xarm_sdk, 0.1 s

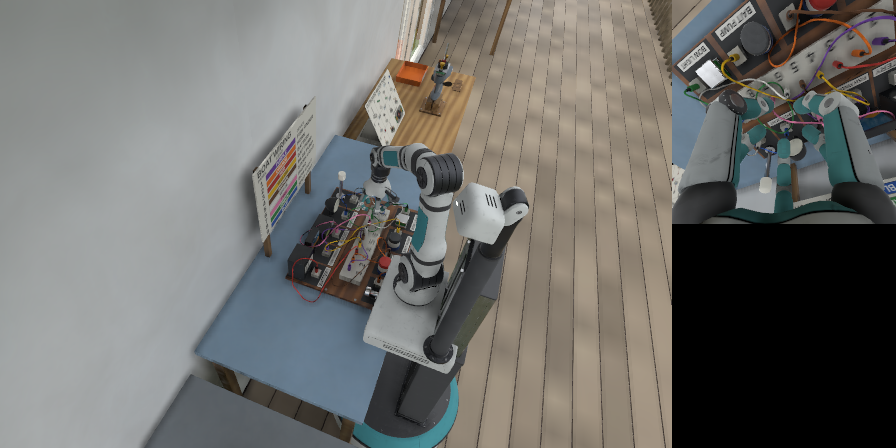R 305 -310 1012, 0 0 -100, 99 11 0, 49, tips 0 -33 147, 31 -10 146, 19 26 147, -19 26 146, -31 -10 146. Base. Camera 70 810 2196, 21 -62 -76, -93 -37 4
arm.set_servo_cartesian([304.9, -309.9, 1011.5, 179.7, 0.0, 96.2])
arm.set_gripper_position(266)
arm.move_thumb(0.0, -33.0, 146.6)
arm.move_index(30.8, -9.9, 146.3)
arm.move_middle(19.2, 26.4, 146.6)
arm.move_ring(-19.2, 26.3, 146.3)
arm.move_little(-30.6, -10.0, 146.3)
base.move(0.0, 0.0, 0.0)

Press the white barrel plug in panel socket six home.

arm.set_servo_cartesian([284.8, -310.1, 1044.1, 179.9, -0.2, 96.2])
arm.set_gripper_position(278)
arm.move_thumb(0.0, -33.7, 146.6)
arm.move_index(32.0, -10.4, 146.3)
arm.move_middle(20.0, 27.5, 147.0)
arm.move_ring(-20.2, 27.4, 146.3)
arm.move_little(-32.0, -10.3, 146.3)
base.move(-0.1, 0.0, 0.0)
